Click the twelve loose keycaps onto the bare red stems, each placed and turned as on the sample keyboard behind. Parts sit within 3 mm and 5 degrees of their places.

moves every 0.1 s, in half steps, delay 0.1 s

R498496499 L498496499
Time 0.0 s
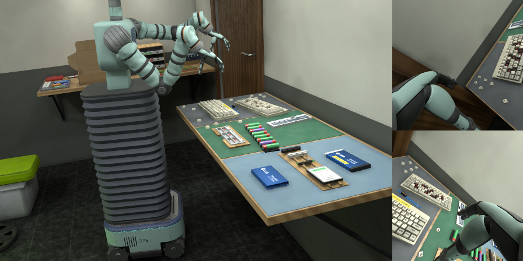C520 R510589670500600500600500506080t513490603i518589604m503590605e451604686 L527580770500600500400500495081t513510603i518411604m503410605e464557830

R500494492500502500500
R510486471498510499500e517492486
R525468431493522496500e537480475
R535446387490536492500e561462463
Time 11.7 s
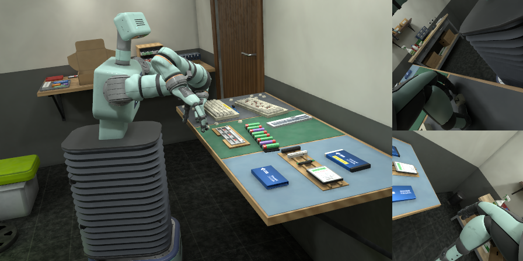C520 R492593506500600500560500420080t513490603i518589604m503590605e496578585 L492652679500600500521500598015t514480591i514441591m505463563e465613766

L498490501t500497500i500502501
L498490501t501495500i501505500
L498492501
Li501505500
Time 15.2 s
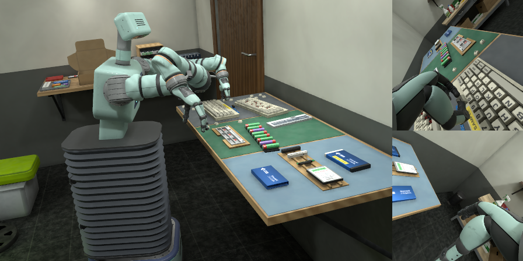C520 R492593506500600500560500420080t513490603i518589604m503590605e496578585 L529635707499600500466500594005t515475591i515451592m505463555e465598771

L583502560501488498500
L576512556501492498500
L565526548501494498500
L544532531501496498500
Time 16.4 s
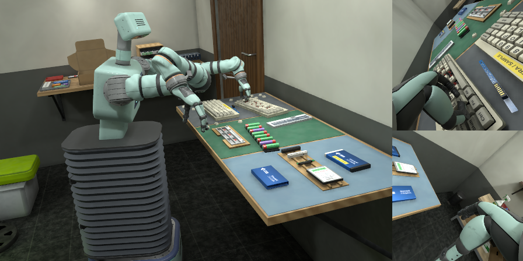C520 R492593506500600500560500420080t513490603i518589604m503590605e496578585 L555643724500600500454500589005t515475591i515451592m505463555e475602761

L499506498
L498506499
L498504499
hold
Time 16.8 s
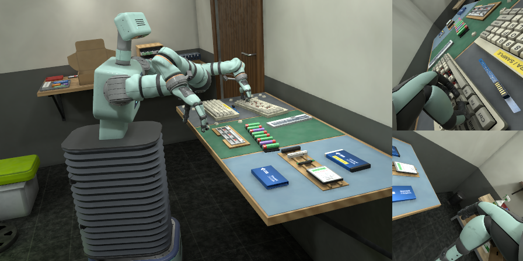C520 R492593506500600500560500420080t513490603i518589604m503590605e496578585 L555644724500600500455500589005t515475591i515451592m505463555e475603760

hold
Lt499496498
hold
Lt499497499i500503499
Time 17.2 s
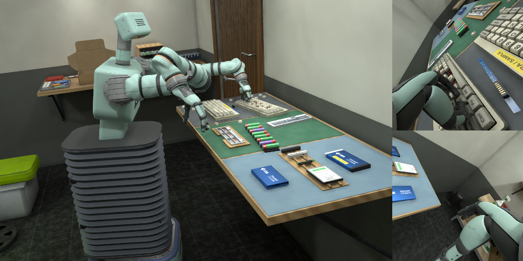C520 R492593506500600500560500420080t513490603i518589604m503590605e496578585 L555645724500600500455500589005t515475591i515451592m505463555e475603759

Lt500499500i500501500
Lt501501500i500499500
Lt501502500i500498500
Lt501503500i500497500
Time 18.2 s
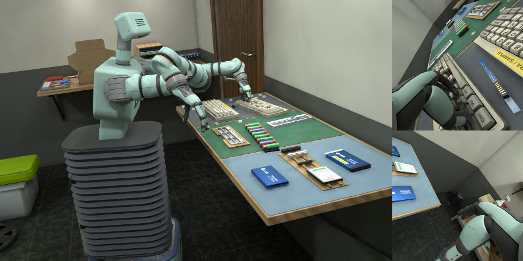C520 R492593506500600500560500420080t513490603i518589604m503590605e496578585 L555645724500600500455500589009t515477591i515447592m505463555e475603759

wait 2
L498490499493500496500t500502500i500496500m500500502
L500484494485500492500m500500504
L503490487483500490500t499501500m500500505
L505496480483500492500m500500505
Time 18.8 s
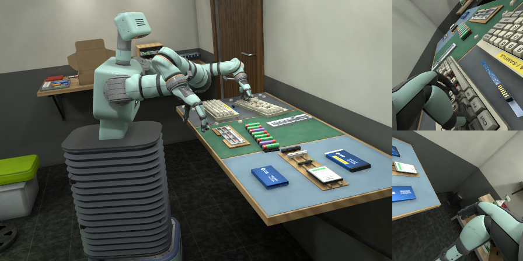C520 R492593506500600500560500420080t513490603i518589604m503590605e496578585 L556643723504600493455508589012t515478591i515444592m505463558e474604760

L505502486488500495500
L501506496
L498510499
L496516499
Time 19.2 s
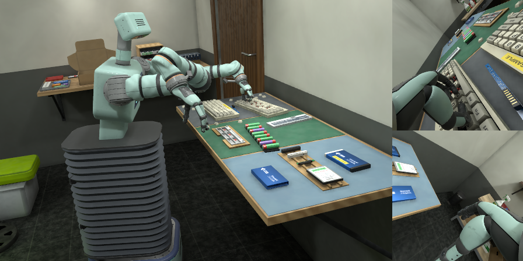C520 R492593506500600500560500420080t513490603i518589604m503590605e496578585 L557644720507599486455516588012t514477590i515443592m505463562e474607760

L498524499
L499530498t501502502
L499528498
Lt502503504
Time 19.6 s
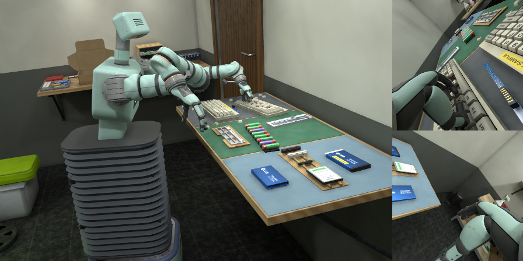C520 R491593506500600500560500420080t513490603i518589604m503590605e496578585 L556645720508599487455516588010t513476588i515443592m505463562e474608759

Lt503504504
Lt503504505
Lt503505505
L499516498
L499504496t504506506
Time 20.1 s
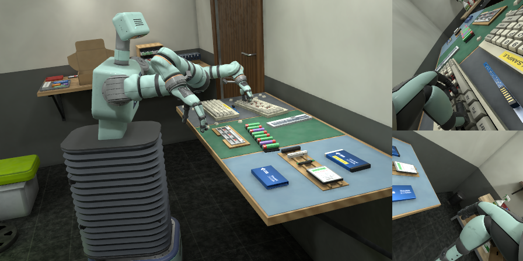C520 R491593506500600500560500420080t513490603i518589604m503590605e496578586 L557645720508599487455515588010t513476588i515443592m505463562e474607759

L499488498
L495474495498504501500t504505505
L477454477502516499500t502504503
L460442453506530500500t499499499
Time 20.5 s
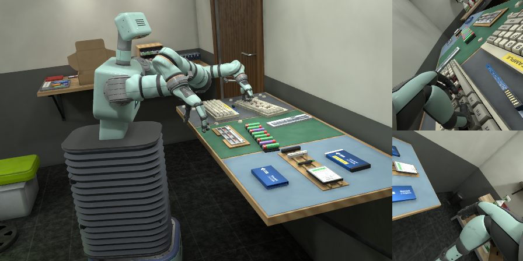C520 R492594506500600500560500420080t513490603i518589604m503590605e496578585 L557643720506599487456515589015t517481593i515443592m505463562e474606759

L446460434509546504500t498497497
L439482421509558504500t498496497
L438494418509562502500t498497498
L436498418511562501500
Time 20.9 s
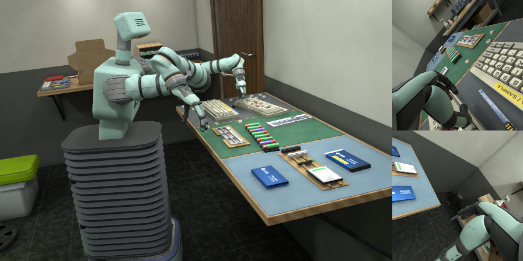C520 R491593506500600500560500420080t513490603i518589604m503590605e496578585 L546635707502600492487509599014t515480592i515443592m505463562e477603757

L434498419510558499500
L433498417510552499500
L433498417506548500500
L433498417502544501500
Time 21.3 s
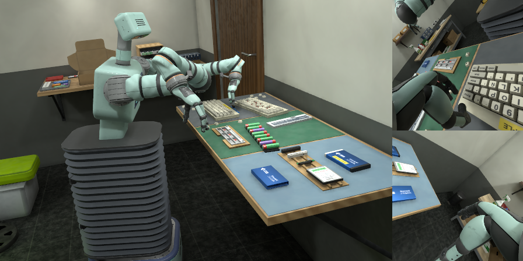C520 R492593506500600500560500420080t513490603i518589604m503590605e496578585 L533635689501600499529500596012t514478591i515443592m505463562e482603750

L434498419500540500500
L435500422498536501500
L441510429498528501500
L450522439498524501500
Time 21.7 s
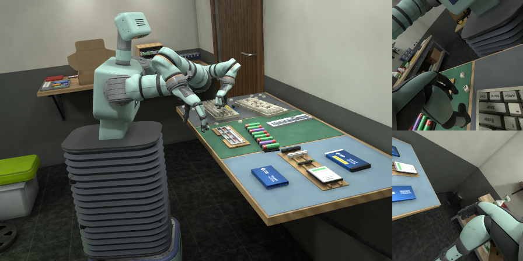C520 R492593506500600500560500420080t513490603i518589604m503590605e496578585 L519635671501600500557499582012t514478591i515443592m505463562e486604741

L466528460501518502500
L480528479501512502500
L492516494
hold
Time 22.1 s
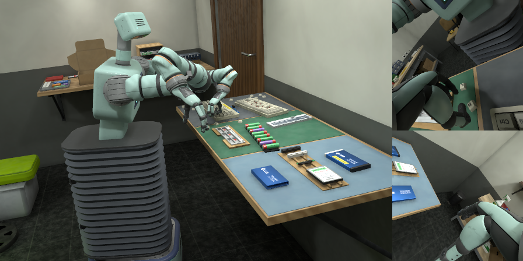C520 R492593506500600500560500420080t513490603i518589604m503590605e496578585 L511641661500600500568500573012t514478591i515443592m505463562e488608734

L499498502
hold
L498498501
L498510501
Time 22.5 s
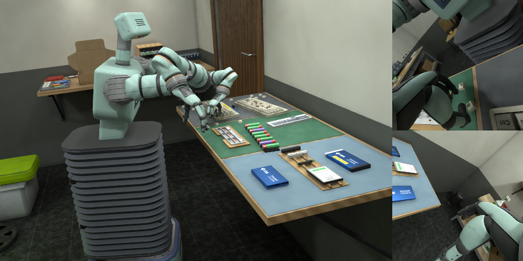C520 R492593506500600500560500420080t513490603i518589604m503590605e496578585 L511642661500600500568500573012t514478591i515443592m505463562e488609734

L500524500499502498500
L500530500
L498530501t500499500i500503500
L499520502t500496500i500505500
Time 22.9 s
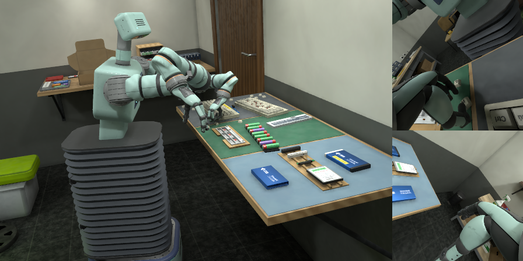C520 R492593506500600500560500420080t513490603i518589604m503590605e496578585 L511648660500600500569500572012t514478591i515443592m505463562e487612733

L499512502i500505500
Li500505500
Lt501498500i501505500
Lt501498500i501505500
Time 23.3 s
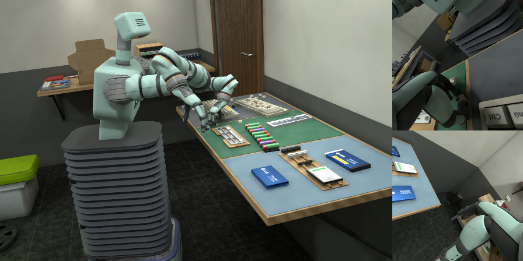C520 R492593506500600500560500420080t513490603i518589604m503590605e496578585 L511650661500600500569500572006t514474591i515449592m505463562e486614733

Lt500499500
Lt500500498i500502498
Lt500498498i500503498m500500497
hold
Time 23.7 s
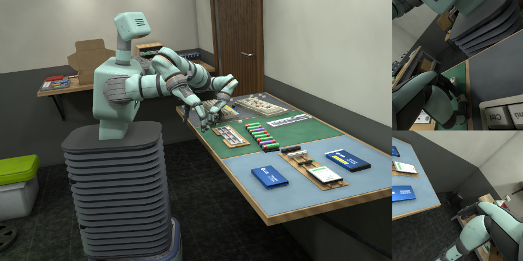C520 R492593506500600500560500420080t513490603i518589604m503590605e496578585 L511650661501600500569500572005t514475591i515451592m505463562e486614733

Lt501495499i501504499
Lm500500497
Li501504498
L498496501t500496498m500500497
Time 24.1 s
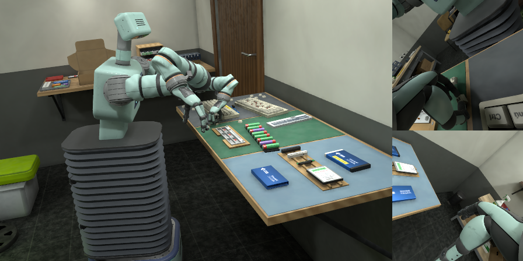C520 R492593506500600500560500420080t513490603i518589604m503590605e496578585 L511650661501600500569500572005t515475591i516451592m505463558e486614733

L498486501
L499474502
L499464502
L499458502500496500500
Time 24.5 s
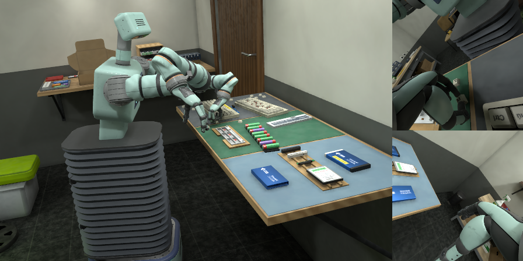C520 R492593506500600500560500420080t513490603i518589604m503590605e496578585 L512646661501600500569499572003t515474590i516452591m505463556e487611733

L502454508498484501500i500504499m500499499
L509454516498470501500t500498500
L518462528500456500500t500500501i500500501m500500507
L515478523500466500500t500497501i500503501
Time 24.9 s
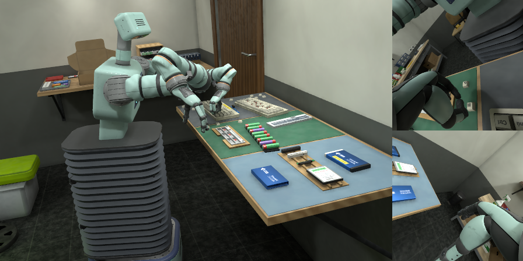C520 R492593506500600500560500420080t513490603i518589604m503590605e496578585 L513638663501600500556500583000t515471589i516455591m505463555e487607737

L505492509t500496501
hold
L498498501500500500500t500499500i500497500
L489494520500494500500t500506500i499490500
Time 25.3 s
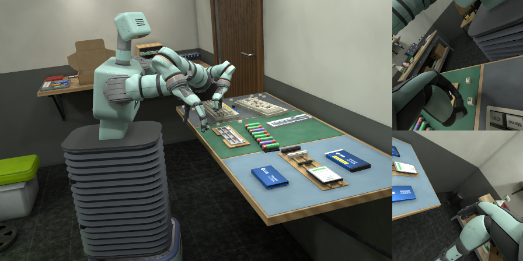C520 R492593506500600500560500420080t513490603i518589604m503590605e496578585 L515636665501600500547500588000t515468591i516457592m506463562e486606741

L477488544500486500500t499511501i498486500
L467490567500482500500
L459494584500482500500t500506500i499494500
L456496589501484502500
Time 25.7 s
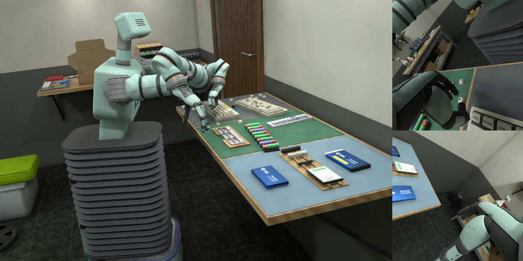C520 R492593506500600500560500420080t513490603i518589604m503590605e496578585 L510635676501600500537500593011t514477591i514444592m505463562e480606751

L456498589501488502500
L458498588501490502500
L458498588501492502500
L456498589501494502500
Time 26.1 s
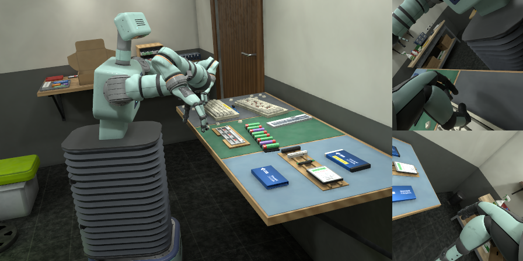C520 R492593506500600500560500420080t513490603i518589604m503590605e496578585 L501635695501600500528500596012t515478591i514443592m505463562e465603769

L456498589501496502500
L457500591501498502500
L458500588501498502500
L460508581
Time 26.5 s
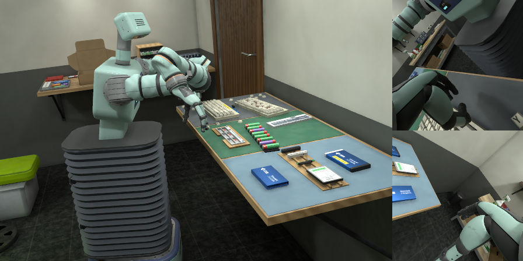C520 R492593506500600500560500420080t513490603i518589604m503590605e496578585 L491635715501600500525500597012t515478591i514443592m505463562e446595782

L466520572e439470519
L475526551e458488512
L485528529
L493520512
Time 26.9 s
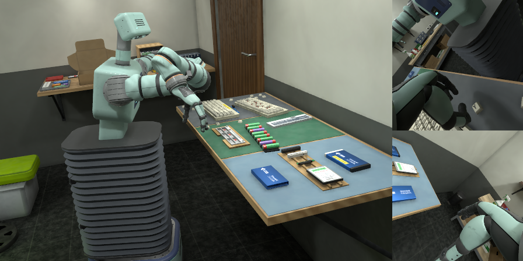C520 R491593506500600500560500420080t513490603i518589604m503590605e496578585 L485640728500600500525500597012t515478591i514443592m505463562e432588787

hold
hold
hold
hold
L498510501
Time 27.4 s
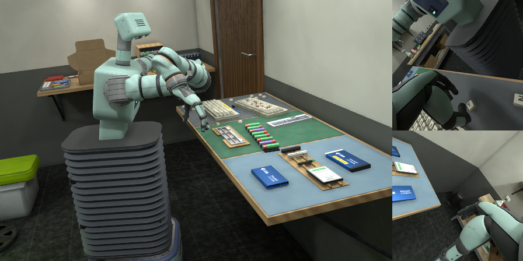C520 R492593506500600500560500420080t513490603i518589604m503590605e496578585 L485642729500600500525500597012t515478591i514443592m505463562e431588787

L498526501
L498532501
L498528501t500497500i500503500
L498520499t500495500i501505500
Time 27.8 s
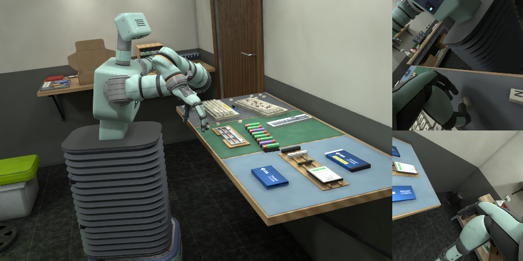C520 R492593506500600500560500420080t513490603i518589604m503590605e496578585 L485648729500600500525500597012t515478591i514443592m505463562e432592787

L498510499i501505500
L498504499i501505500
Li500505500
Lt500499500i500505500
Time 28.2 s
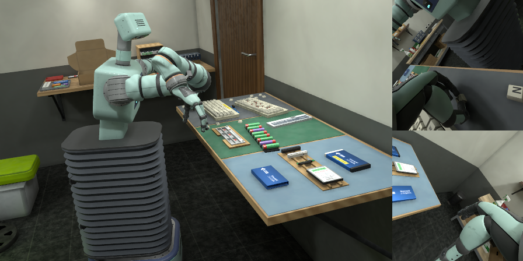C520 R492593506500600500560500420080t513490603i518589604m503590605e496578585 L485650729500600500525500597005t515473591i515449592m505463562e432595787

L498496501t500501499i500502499
Lt500499498i500503498m500500498
Lt500498498m500500497
Lt501496498i501504498
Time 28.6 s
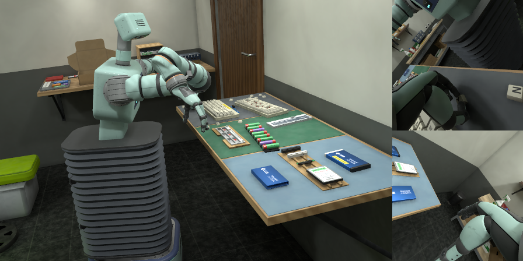C520 R492593506500600500560500420080t513490603i518589604m503590605e496578585 L485650729500600500525500597005t514475590i515451592m506463562e432595787

Lm500500497
Lm500500497
Lt500496499
L498496501m500500497
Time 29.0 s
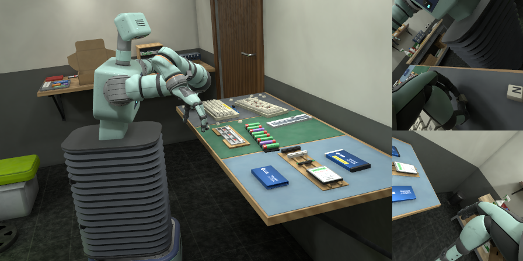C520 R492593506500600500560500420080t513490603i518589604m503590605e496578585 L485650729500600500525500597005t515474590i515451592m506463558e432595787

L498486501
L498474499
L498464499
L502458499500496500500
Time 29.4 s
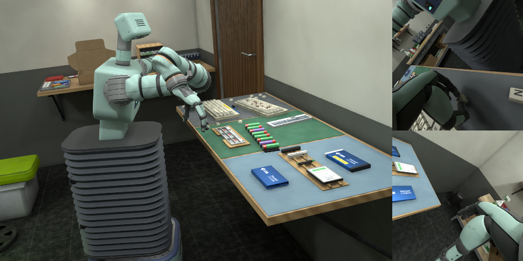C520 R492593506500600500560500420080t513490603i518589604m503590605e496578585 L485647729500600500525500597005t515474591i516451592m506463555e432593787

L517448495500484500500
L537444492500470500500
L559458488499454498500
L574478484499444498500
